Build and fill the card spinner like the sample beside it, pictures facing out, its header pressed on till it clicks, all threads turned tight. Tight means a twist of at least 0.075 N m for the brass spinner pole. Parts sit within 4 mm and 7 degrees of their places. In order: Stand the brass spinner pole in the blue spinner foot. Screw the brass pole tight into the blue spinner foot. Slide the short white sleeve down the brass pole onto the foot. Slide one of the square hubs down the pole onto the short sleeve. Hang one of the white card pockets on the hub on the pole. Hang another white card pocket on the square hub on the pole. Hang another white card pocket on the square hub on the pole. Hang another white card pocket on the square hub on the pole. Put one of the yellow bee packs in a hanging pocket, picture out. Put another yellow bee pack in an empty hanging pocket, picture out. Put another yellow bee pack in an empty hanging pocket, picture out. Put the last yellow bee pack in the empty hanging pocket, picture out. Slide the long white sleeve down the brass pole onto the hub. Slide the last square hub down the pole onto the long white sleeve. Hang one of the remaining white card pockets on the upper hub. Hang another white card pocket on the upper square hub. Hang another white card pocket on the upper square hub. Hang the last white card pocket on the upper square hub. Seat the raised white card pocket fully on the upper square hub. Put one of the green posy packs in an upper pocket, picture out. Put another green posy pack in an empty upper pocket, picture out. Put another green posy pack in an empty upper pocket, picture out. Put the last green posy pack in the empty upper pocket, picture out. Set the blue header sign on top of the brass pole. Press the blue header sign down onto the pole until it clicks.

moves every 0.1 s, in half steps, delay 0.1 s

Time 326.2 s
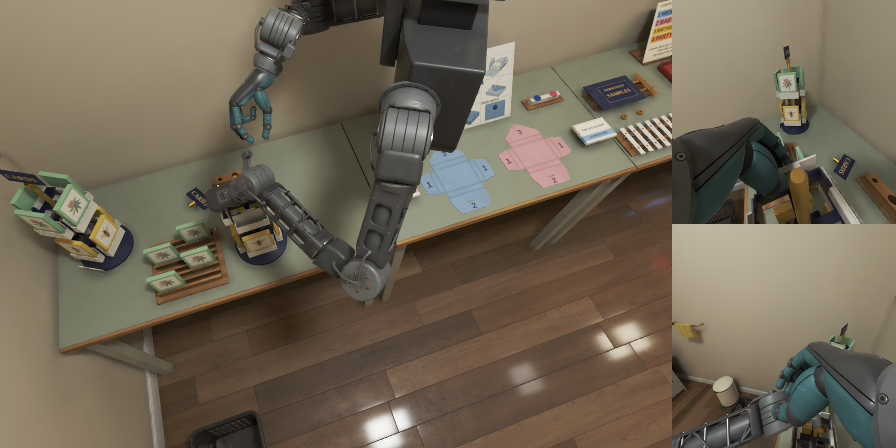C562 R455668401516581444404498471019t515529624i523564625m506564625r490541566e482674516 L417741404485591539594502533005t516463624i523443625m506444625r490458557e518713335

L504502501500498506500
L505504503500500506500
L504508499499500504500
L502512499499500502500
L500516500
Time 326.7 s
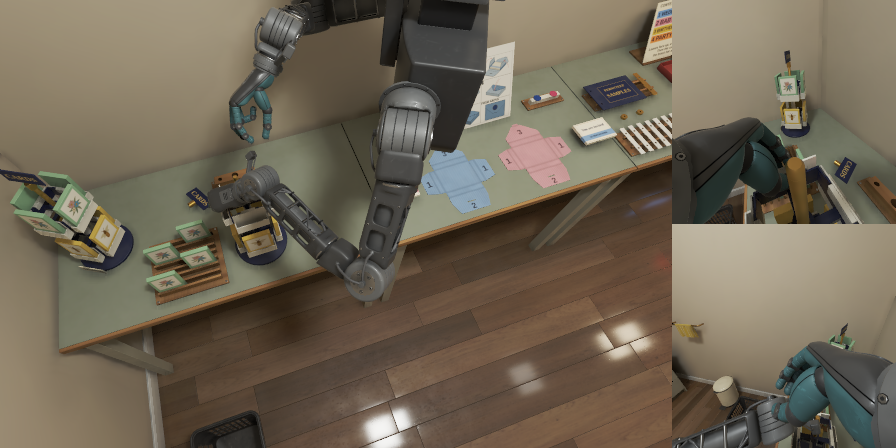C562 R455668401516581444404498471019t515529624i523564625m506564625r490541566e482674516 L418742404480590538594506534005t515464624i523443625m506444625r490457556e520714335

L500520500
L500522500
L500520500
hold
hold
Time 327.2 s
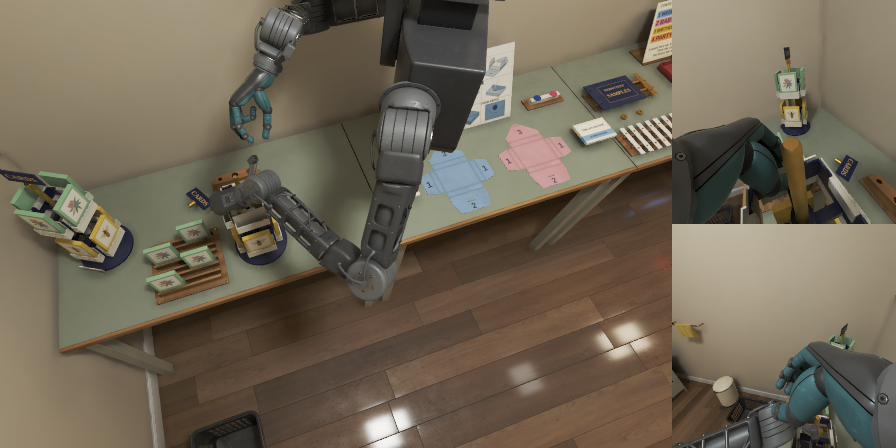C562 R455668401516581444404498471019t515529624i523564625m506564625r490541566e482674516 L418746404480591538594507534005t515463624i523443625m506444625r490457556e521715336

hold
L500504500
L498506501
L500506500
L500502500
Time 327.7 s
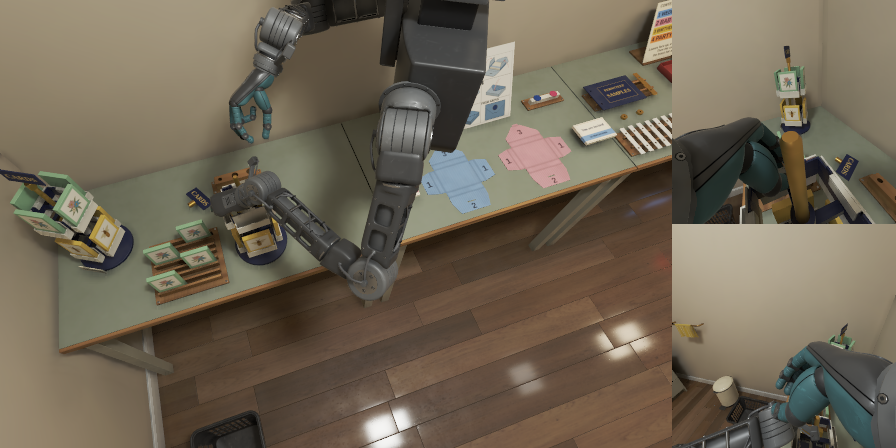C562 R455668401516581444404498471019t515529624i523564625m506564625r490541566e482674516 L418748404480591538594507534005t515463624i523443625m506444625r490457556e522716336

hold
hold
Lt500493498i500503499m500504498
Lt500499500i500500501m500501500
Lt500502500i500498500m500498500
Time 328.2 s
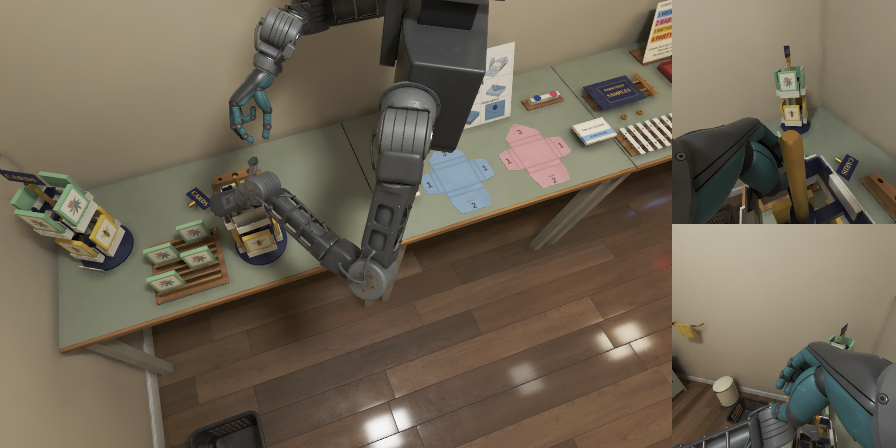C562 R455668401516581444404498471019t515529624i523564625m506564625r490541566e482674516 L418748404480591538594507534005t515464624i523442625m506443625r490457556e522716336

Lt500504500i499496500m500496500
Lt500510499i500490499m500489499r500501502
Lt500514500i500487500m500485500r500501505
Lt500511500m500489500r500501505
Lt500505500m500495500r500501505
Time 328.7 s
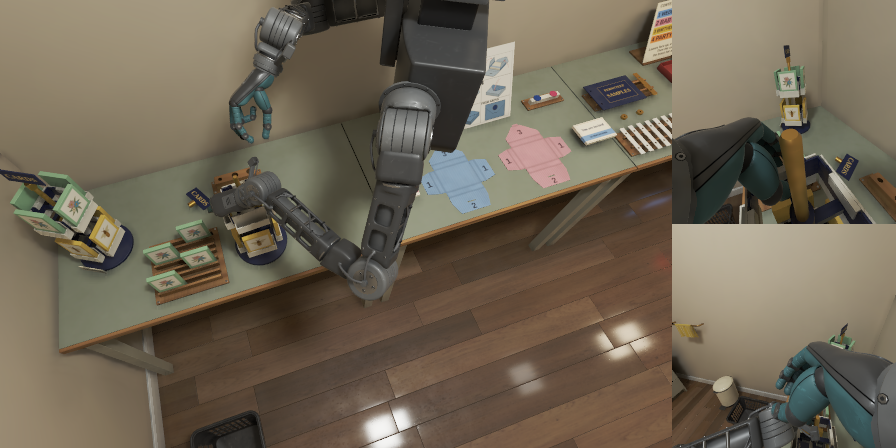C562 R455668401516581444404498471019t515529624i523564625m506564625r490541566e482674516 L418748404480591538594507534030t515476624i523430625m506430625r490458559e522716337

Lr500501505
Lr500501504
L501488496r500501503e497492490
L505470488e499482480
L506452469496506501500e498464461
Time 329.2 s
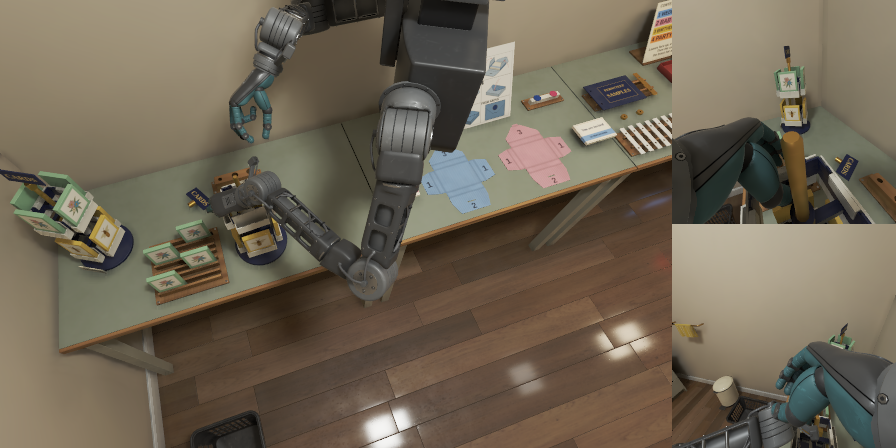C562 R455668401516581444404498471019t515529624i523564625m506564625r490541566e482674516 L418746404480590538594507534036t515478624i523427626m506428625r490459566e522715336

L503444451492516500500e494440439
L494446433485534500500
L480456420477552498500
L465474416469562500500
L450496422468564505500
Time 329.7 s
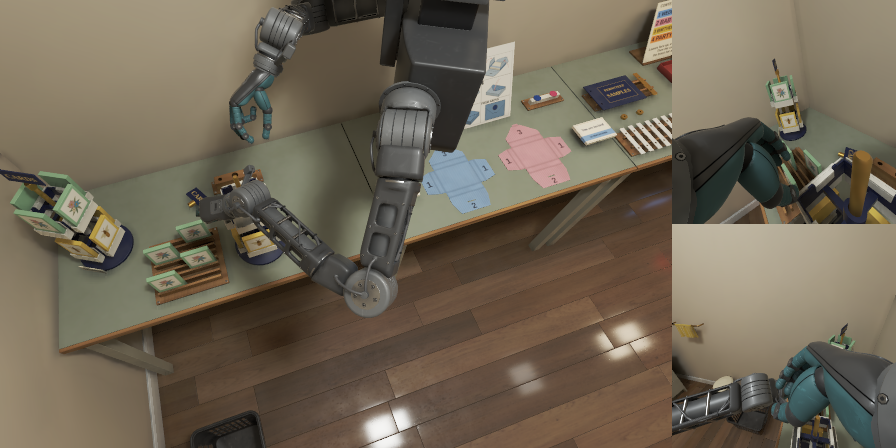C562 R455668401516581443404498471019t515529624i523564625m506564625r490541566e482674516 L417734388490595529599509506036t515478624i523427626m506428625r490460566e519697320

L443526437467564509500i501500500
L437552453466564511500
L435576476464562514500
L437594496463562516500
L446606515462560521500
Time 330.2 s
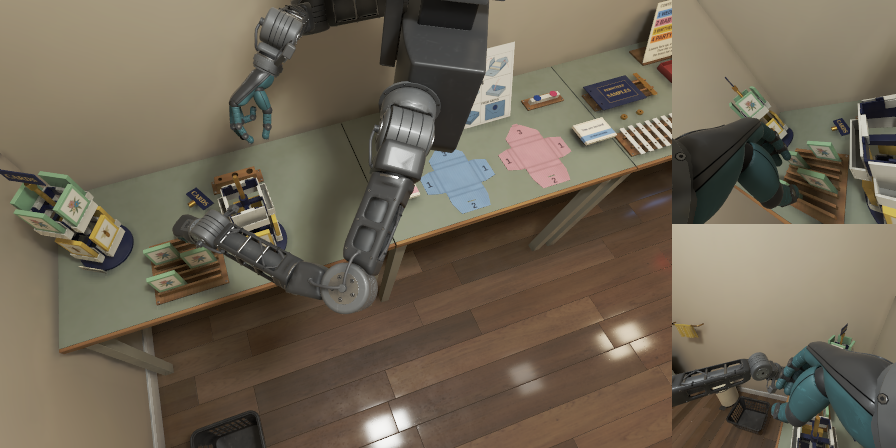C562 R455667401516581444404498471019t515529624i523564625m506564625r490541566e482674516 L402745375491600504586510450036t515478624i524428626m506428625r490460566e508687318

L453612527464560526500
L462612537465558530500
L472606541467556532500
L480594543472550533500
L488582539477540529500
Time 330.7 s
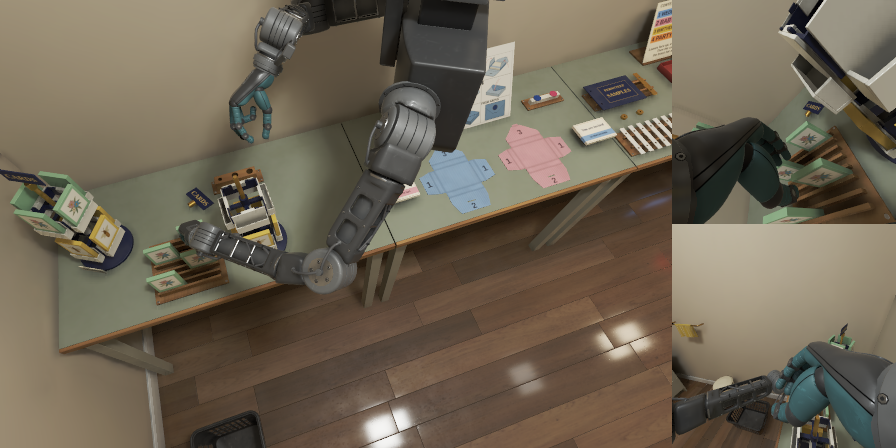C562 R455668401516581444404498471019t515529624i523564625m506564625r490541566e482674516 L390773382466593485549504413036t515478624i524428626m506428625r490460566e497701334

L494562531485528523500
L495540520491518513500
L496522507496508507500
L497510503
hold
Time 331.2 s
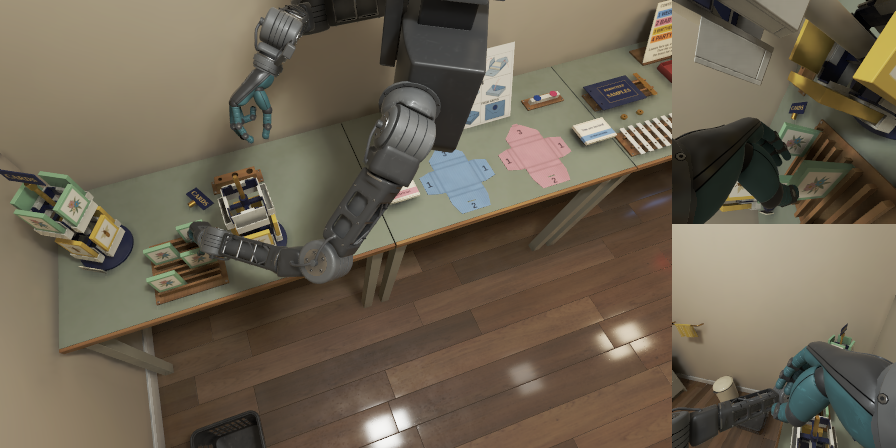C562 R455667401516581444404498471019t515529624i523564625m506564625r490541566e482674516 L388784387450585483532500405036t515478624i524428626m506428625r490460566e495707342

hold
hold
L489522497t500496500i500506500m500504500
L478542494
L471548493t500496500i500506499m500504500
L475538492500502500500t499496500i500506499m500504500
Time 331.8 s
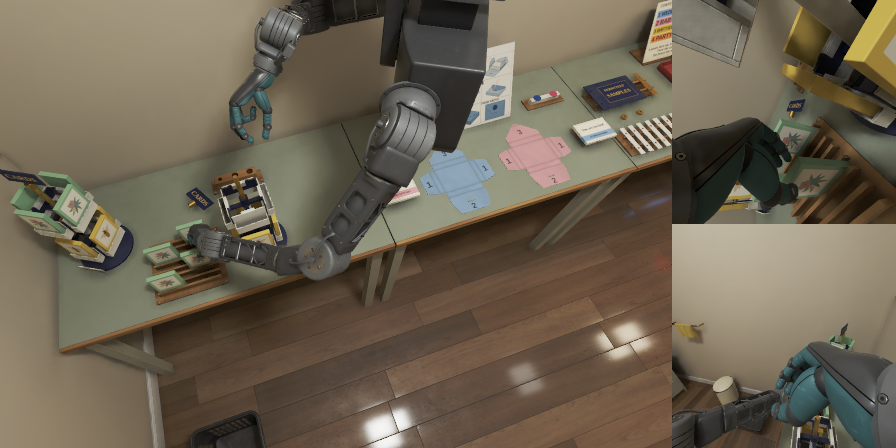C562 R455668401516581444404498471019t515529624i523564625m506564625r490541566e482674516 L386789387450585483532500405029t516476624i524432626m506431625r490460566e493709346

L486522493i500505500m500504500
Lt500497500m500504500
Lt500496500i500504500m500504500
L500500500t500496500i500505500m500504500
Lt500496500i500505500m500504500
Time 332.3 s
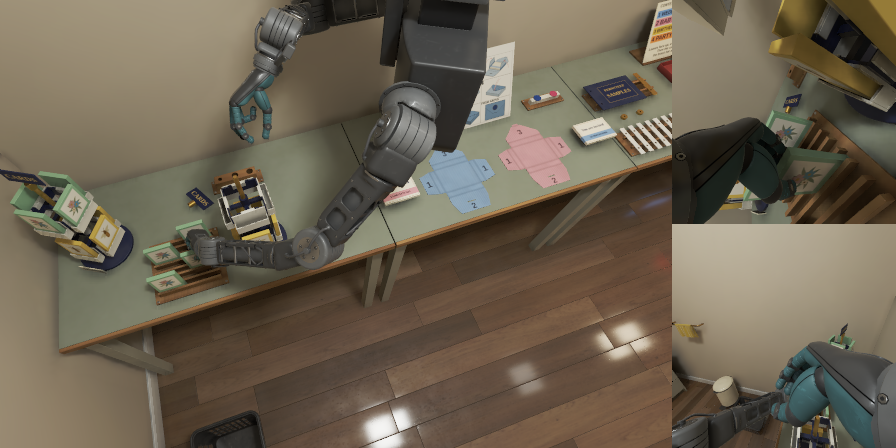C562 R455668401516581444404498471019t515529624i523564625m506564625r490541566e482674516 L383794385450585484531500405018t515471624i524439625m506436625r490460566e490711353

Lt500496500i499505500m500504500
Lt500501500i499500500m500504500
Lm500504500
Lm500505500
Lt500496499i500502499m500500499
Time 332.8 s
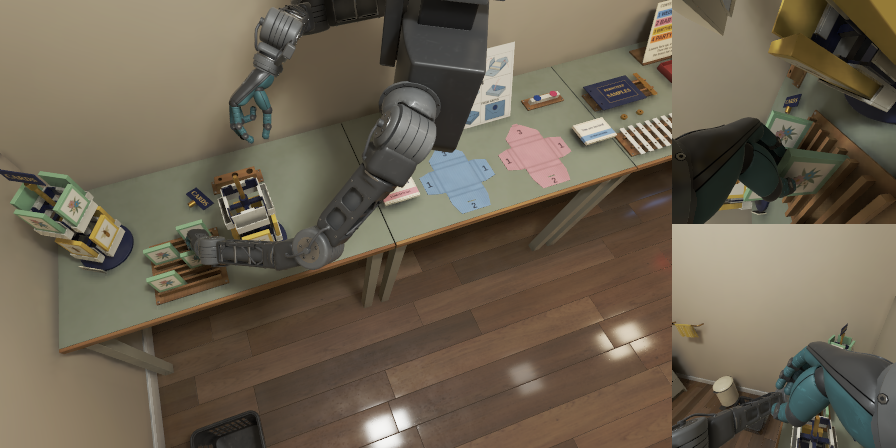C562 R455668401516581444404498471019t515529624i523564625m506564625r490541566e482674516 L383794386450585484531500405012t515470625i524442626m506442625r490460566e490711353

Lt501490498i500505499m500501499r500500499
Lt502484496i499507498m500504498r500500497
Li499508497m500506497
Lt501486496i498509497m500507497r500500497
Lr500500497
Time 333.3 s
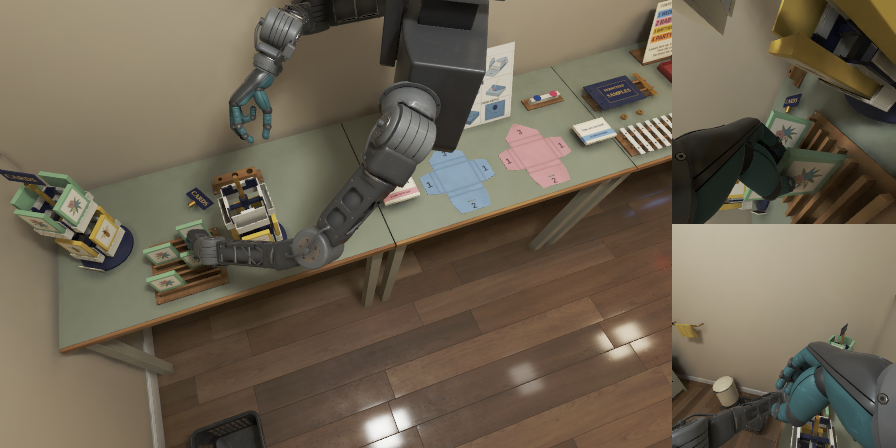C562 R455668401516581444404498471019t515529624i523564625m506564625r490541566e482674516 L383794386450585484531500405009t515467624i524443625m507443625r490460563e490711353

Lm499507497
Lr500500497
L499496498
L499478498r500499497
L500456500500502500500
L499428504500512500500
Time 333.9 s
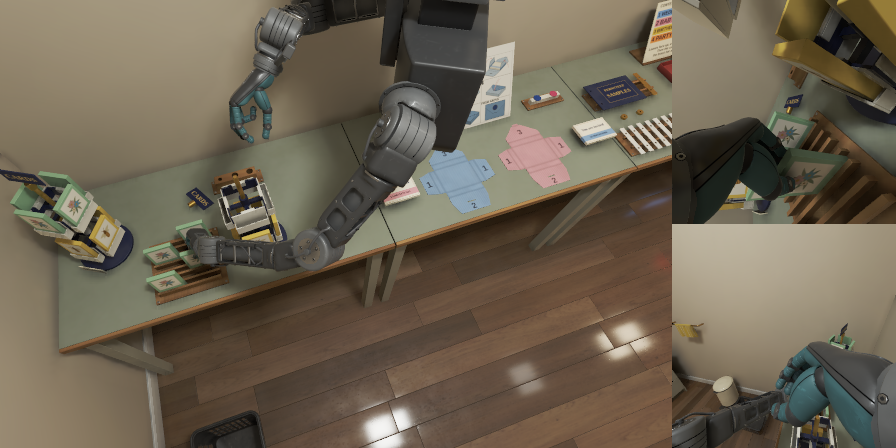C562 R455668401516581444404498471019t515529624i523564625m506564625r490541566e482674516 L383791385450585484531500405009t515467624i523443626m506443625r490459558e490711352

L501408512498526499500m500506497r500499499
L502394516498546499500
L504388515498562501500
L511382516500570500500
L517376516500572500500
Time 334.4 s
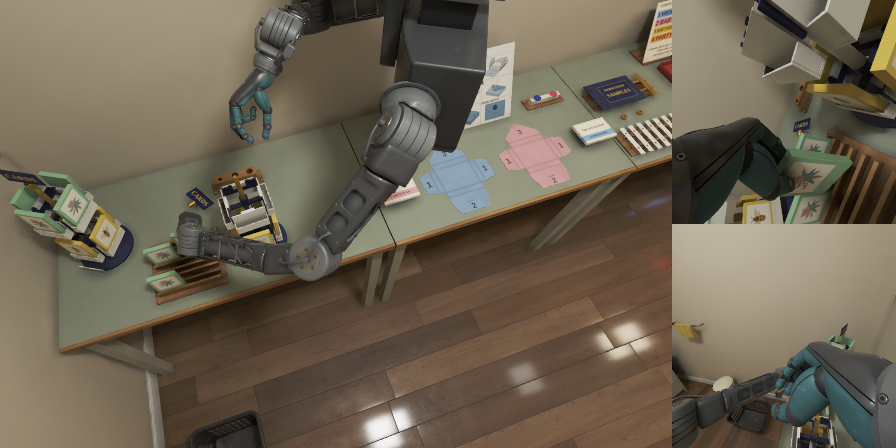C562 R455668401516581443404498471019t515529624i523564625m506564625r490541566e482674516 L384767389447585500497498400009t515467624i523443626m506443625r490458557e489703342

L527378515500572500500
L537382515500572500500e469454492
L552392517500572500500e473458493
L562398521500572500500e476462496
L568414523499570498500e479468499
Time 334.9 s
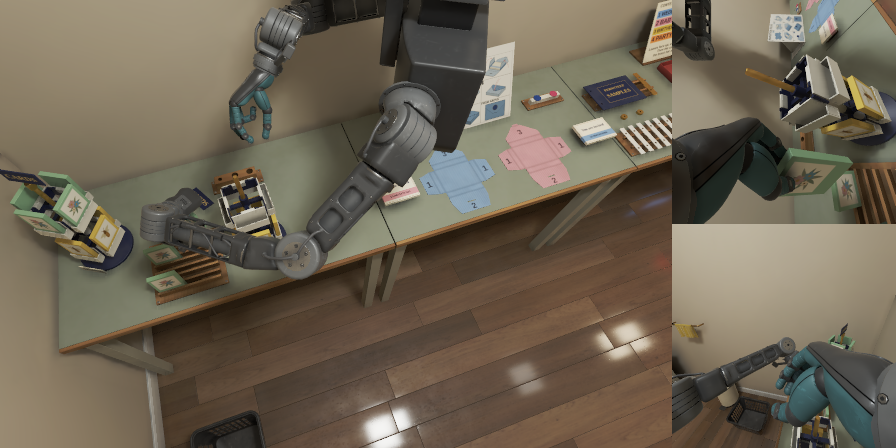C562 R455667401516581443404498471019t515529624i523564625m506564625r490541566e482674516 L394738395456585530439497421009t515467624i523443626m507443625r490458557e482692339

L571428524499566498500
L568450523501558498500
L560466521502546499500
L544486517502530499500
L528498511500514500500
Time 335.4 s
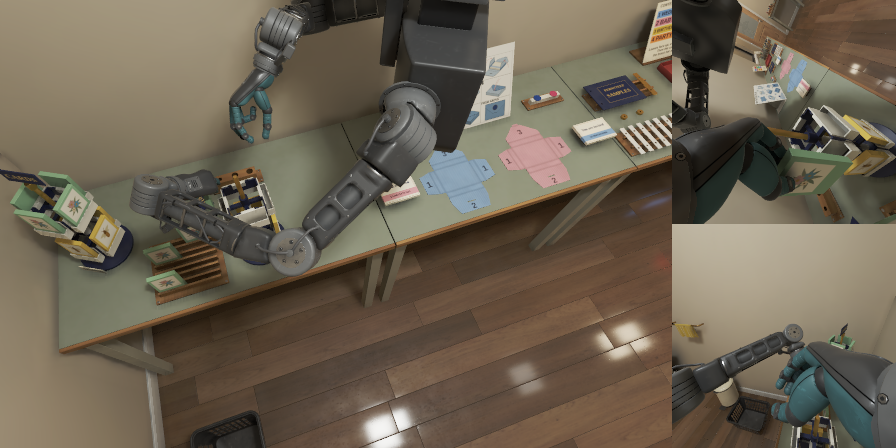C562 R455668401516581444404498471019t515529624i523564625m506564625r490541566e482674516 L411723401476585547409497459009t515467624i523443626m507443625r490458557e479687339

L514504507499506498500
L505502503
hold
hold
L507510502501500496500
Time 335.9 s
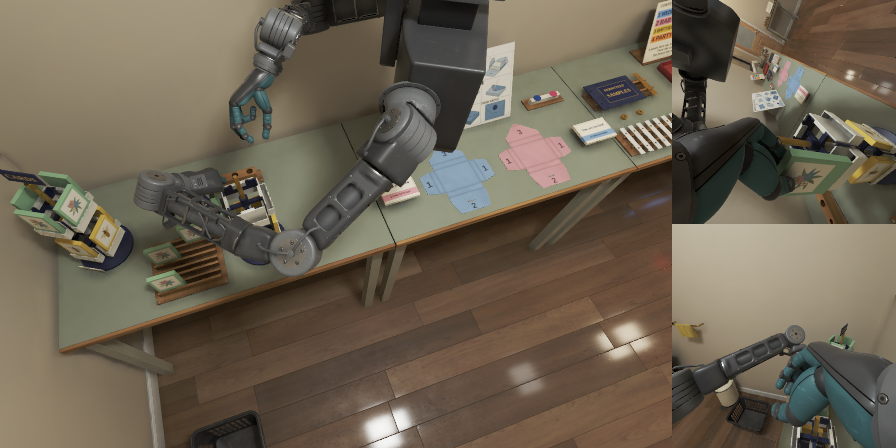C562 R455668401516581444404498471019t515529624i523564625m506564625r490541566e482674516 L413724402478585548407497463009t515467624i523444626m507443625r490458557e480688339

L514520505500498492500
L513528503500498492500t503485496r500499499
L506530500
L500532500
L500532500
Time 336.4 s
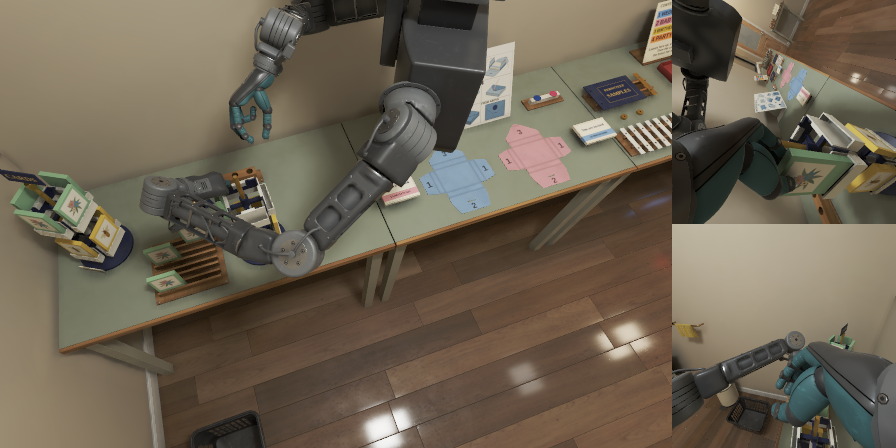C562 R455667401516581444404498471019t515529624i523564625m506564625r490541566e482674516 L416730403482586548408502462009t515467625i524443626m507443625r490457556e481690339

L500528500
L499524498
L498514501
hold
hold
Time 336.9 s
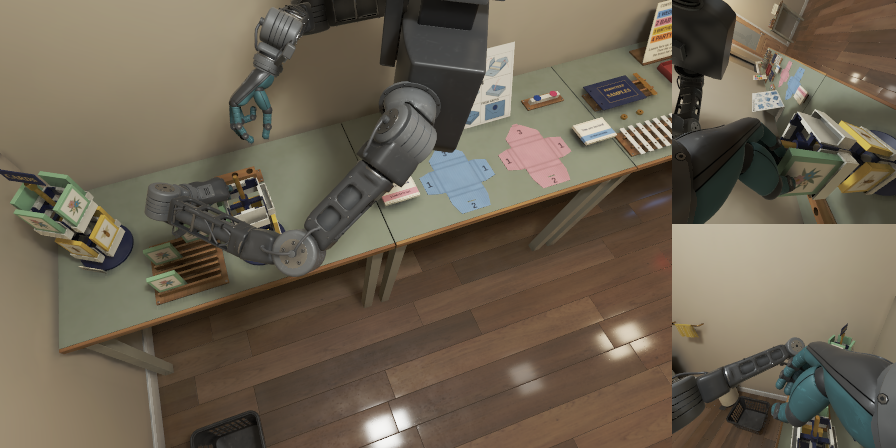C562 R455668401516581444404498471019t515529624i523564625m506564625r490541566e482674516 L415736403482586548408502462009t515467625i524443626m507443625r490457556e481692340

hold
L500500500t501489497i499507498m499505499
Lt500496499i500502499m500502499
Lt500501500i500499500m500499500
Lt500503500i500497500m500497500
Lt500505500i500495500m500495500
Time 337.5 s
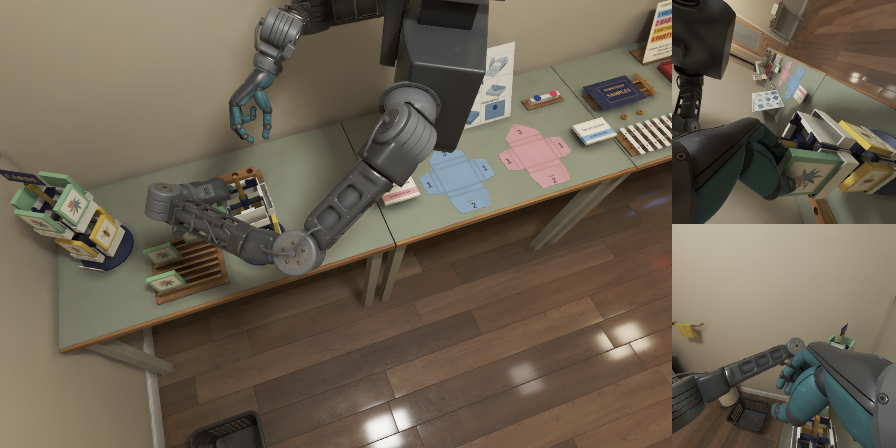C562 R455668401516581444404498471019t515529624i523564625m506564625r490541566e482674516 L415736403482586548408501462012t515469625i524442626m506442625r490457556e481692340

Lt500513499i499485499m500486499r500502504
Lt500510500i500487500m500488500r500503506
Lt500505500i500492500r500502508
hold
Lt500498500r500500504
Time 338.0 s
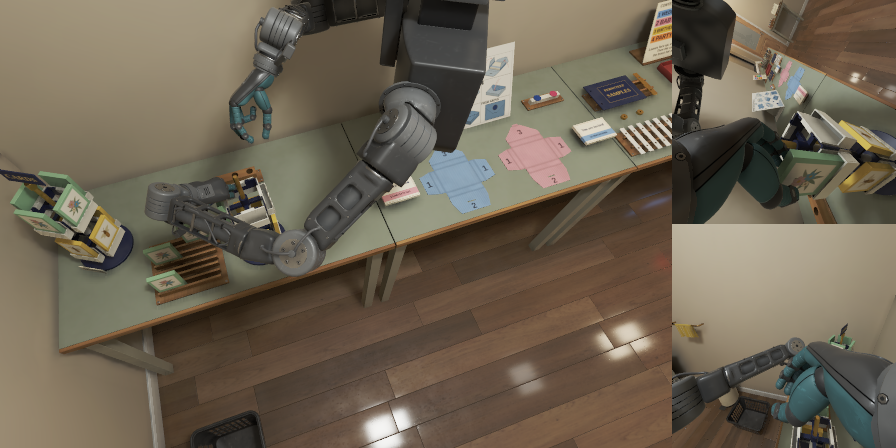C562 R455668401516581444404498471019t515529624i523564625m506564625r490541566e482674516 L415736403482586548408501462037t515480625i524428626m506428625r490460563e481692340

L501498498t500499500
L503482489
L508464477
L517446456
L531442438
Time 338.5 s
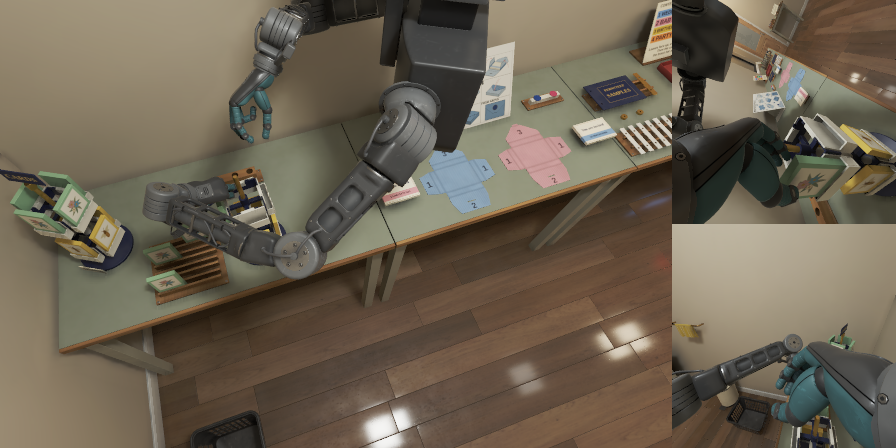C562 R455667401516581444404498471019t515529624i523564625m506564625r490541566e482674516 L416731400481586548408501462036t515479625i524428626m506428625r490460566e482690338

L546460419e550462431
L557488412e561456426
L555508419e559460436
L545514436
L530512457
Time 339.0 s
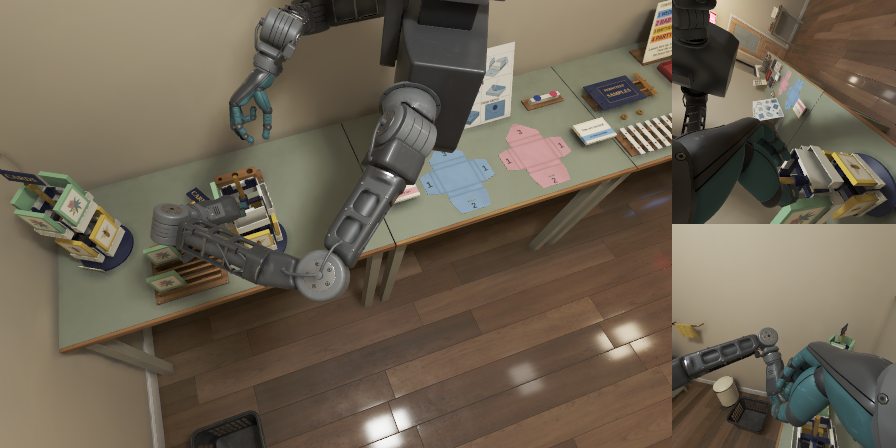C562 R455668401516581443404498471019t515529624i523564625m506564625r490541566e482674516 L429725380481586548408501462036t515479625i524428626m506428625r490460566e494681322

L517506472
L507504488
L503502497
hold
L500500500
hold
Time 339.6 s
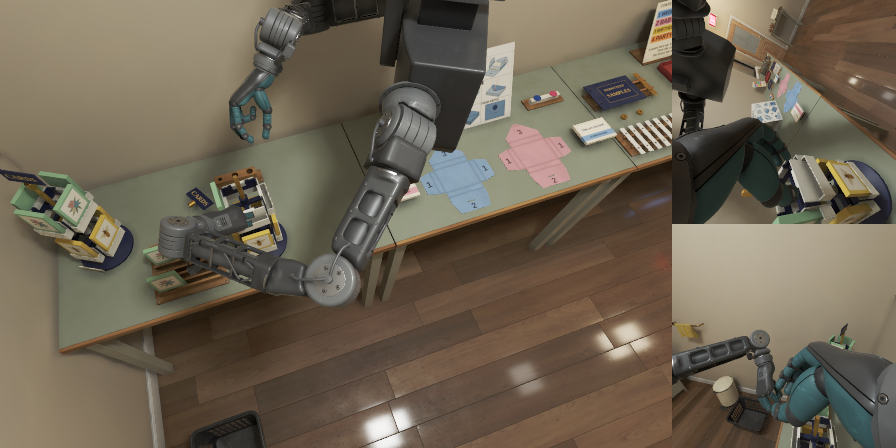C562 R455668401516581444404498471019t515529624i523564625m506564625r490541566e482674516 L432727376481586548408501462036t515479625i524428626m506428625r490460566e499677318

R500508500e499502502 L500508500e500510500
R500524500e499518502 L500524500e500526500
R500542500e501538502 L500542500e500542500
R500552500e501550502 L500554500e501548502
R500556500e503552503 L500556500e501548502
R500548500e501546502 L500548500e500544500
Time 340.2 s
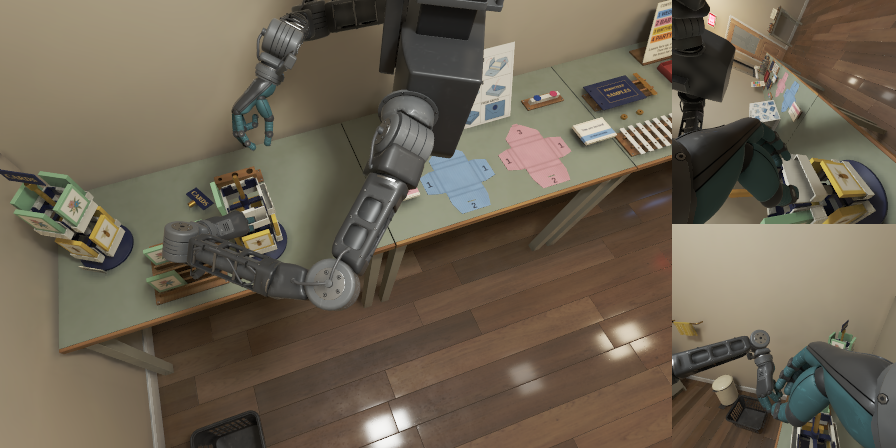C562 R455675401516581444404498471019t515529624i523564625m506564625r490541566e482680517 L432734375481586548408501462036t515479625i524428626m506428625r490460566e499685318

R500544500e500544500 L500544500e502544499
R500542500e500542500 L500542500e502544499
R500534500e499538498 L502534499e501538498
R500518500e497524497 L500518500e501526498
hold
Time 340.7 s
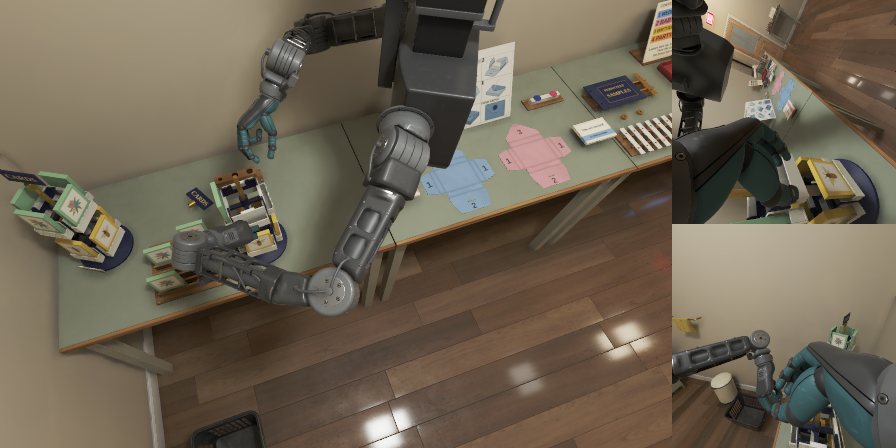C562 R455687401516581444404498471019t515529624i523564625m506564625r490541566e483692517 L432746376482586548408501462036t515479625i524428626m506428625r490460566e500696318

hold
hold
hold
L481508499501488502500
L458514497502474506500
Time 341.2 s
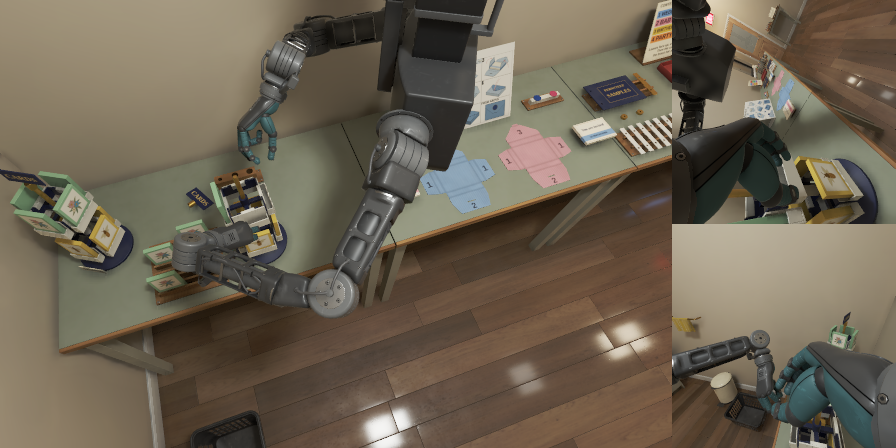C562 R455687401516581444404498471019t515529624i523564625m506564625r490541566e482693516 L432746376481586548408501462036t515479625i524428626m506428625r490460566e499697318

L432526496502456508500
L415536498501442510500
L401548502499432513500
L393556504500428515500
L391566503502428514500
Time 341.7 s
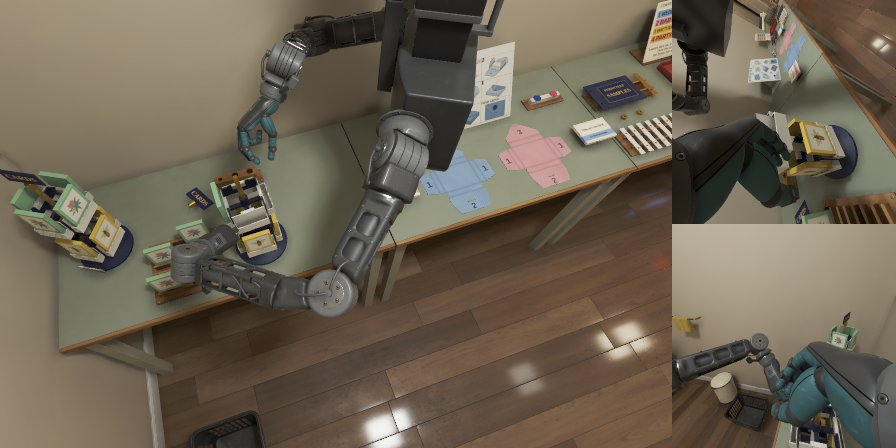C562 R455687401516581444404498471019t515529624i523564625m506564625r490541566e482693516 L414753374459583536430496429036t515479625i524428626m506428625r490460566e499701320

L391574503502428514500e485540529
L393580502504428515500e485544535
L396582499507428517500e484548542
L409582492507430519500
L420576487507432519500
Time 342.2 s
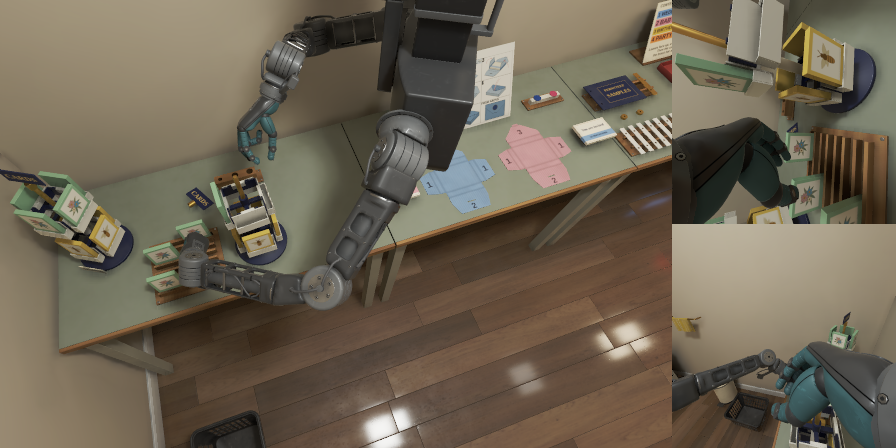C562 R455687401516581444404498471019t515529624i523564625m506564625r490541566e482693516 L386772373436577505485494401036t515479625i524428626m506428625r490460566e495712328

L433564483505442519500
L447550481505456517500
L463534485503472512500
L476522488502486506500
L486510493499494504500
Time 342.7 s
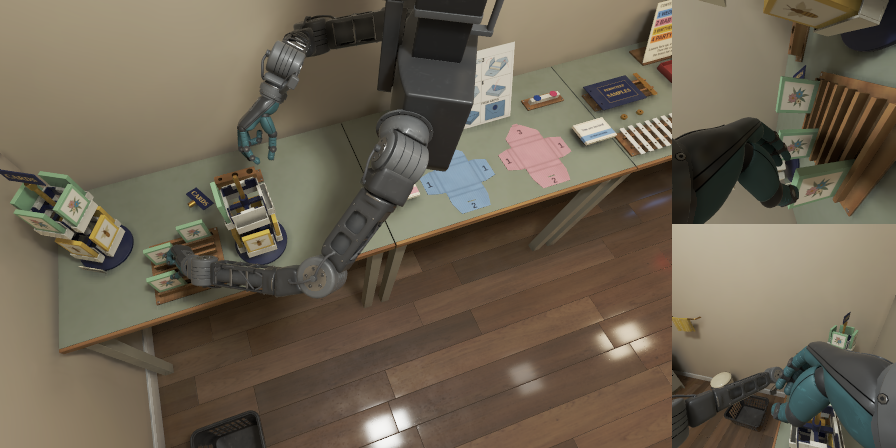C562 R455687401516581444404498471019t515529624i523564625m506564625r490541566e482693516 L370786367430568478529500404036t515479625i524428626m506428625r490460566e492722339

L493504498
hold
hold
L500500500
hold
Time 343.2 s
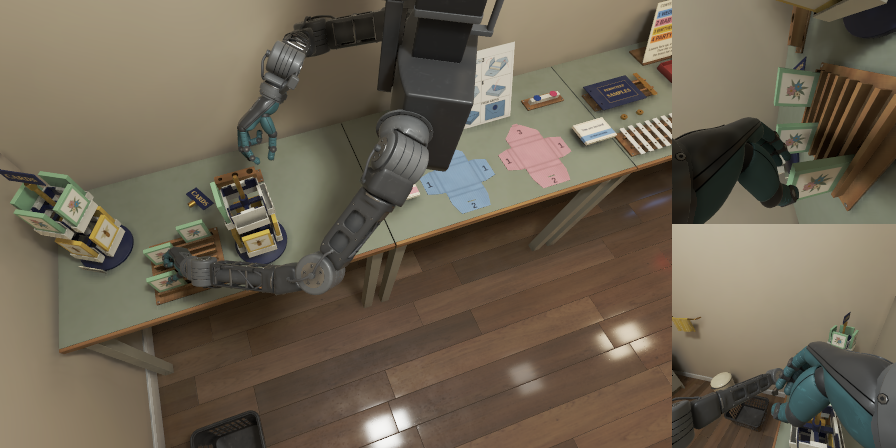C562 R455687401516581444404498471019t515529624i523564625m506564625r490541566e482693516 L368787367429567476532500405036t515479625i524428626m506428625r490460566e491723341

L498502499t500494500i500506500m500505500
L481514493
L466526489t500494500i500506500m500505500
L462532490t500495500i500506500m500505500
L469528492t500495500i500506500m500505500
L482518495t500495500i500506500m500505500
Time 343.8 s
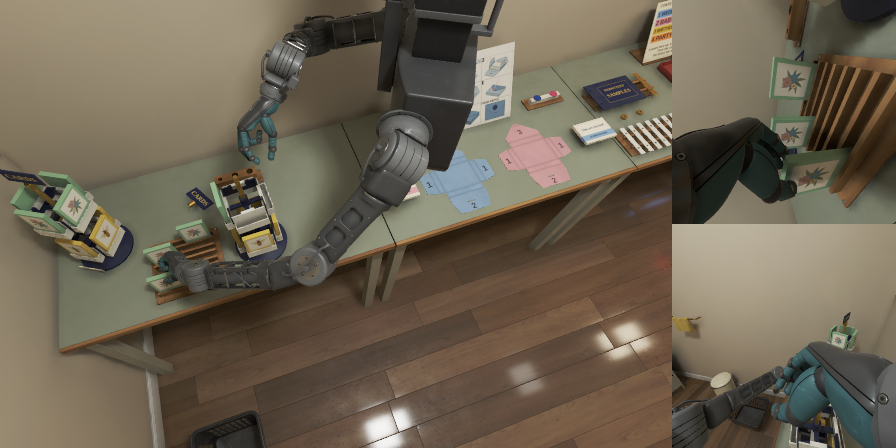C562 R455687401516581444404498471019t515529624i523564625m506564625r490541566e482693516 L363792365429567477532500405022t515472625i524435626m506434625r490460566e485725350

Lt500495500i500506500m500505500
Lt500495500i500506500m500505500
Lt500499500i500502500m500506500
Lm500506500
Lt500492497i499506498m500502498
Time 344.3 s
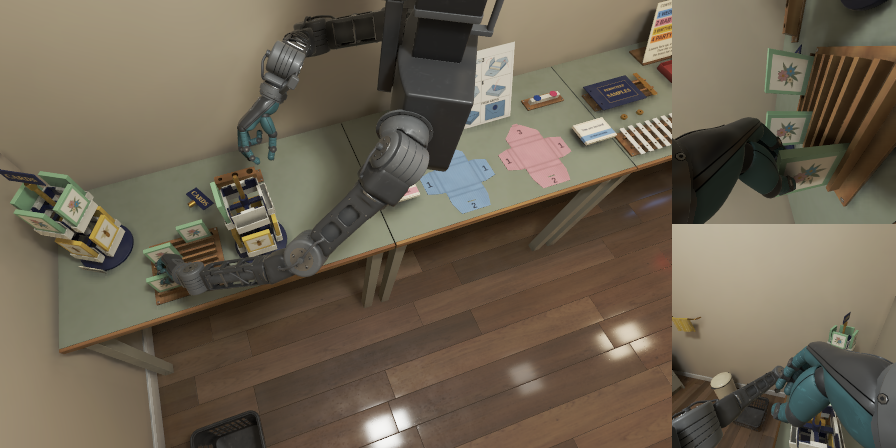C562 R455687401516581444404498471019t515529624i523564625m506564625r490541566e482693516 L360794364429567476532500405011t515468625i524442627m506441626r490460566e482725355

Lt501485495i499508497m500503497r500500498
Lt502480494i498509497m499505497r500500497
Lt502482495m499506497r500500497
Lt501483495r500500497
L500496500i498510497r500500497
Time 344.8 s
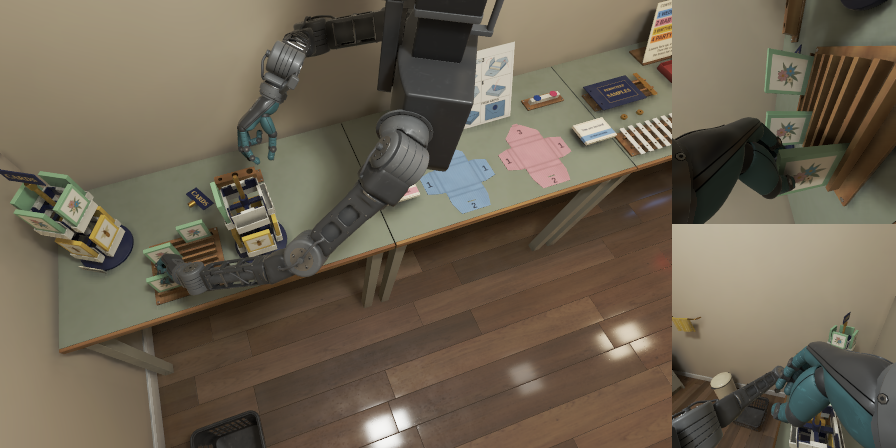C562 R455687401516581444404498471019t515529624i523564625m506564625r490541566e482693516 L361794364429567476532500405009t515466625i524442626m506442625r490460563e482725355

L500478500t502484495
L499460498i498510496r500499497
L499456498
L502466499
L502482501r500499498
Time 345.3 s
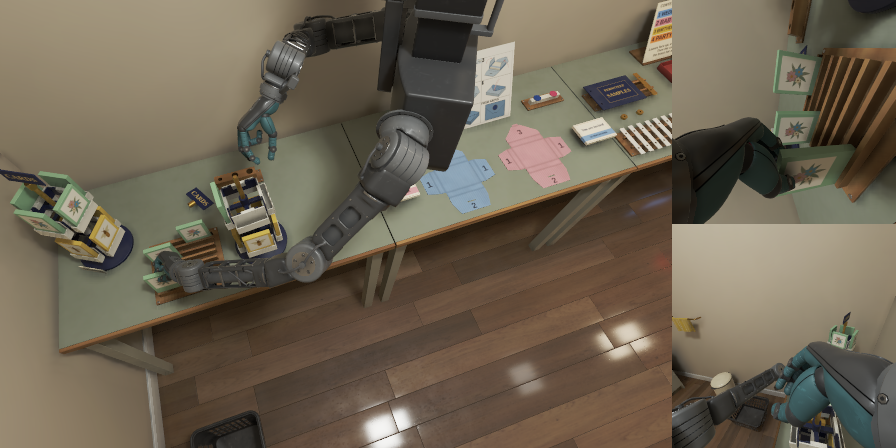C562 R455687401516581443404498471019t515529624i523564625m506564625r490541566e482693516 L360788364429567476532500405009t515466625i524442626m506442625r490459558e484723349

hold
hold
L498498501
R500494500e500492500 L498492501e495486497
R500480500e500480500 L500480500e495474497
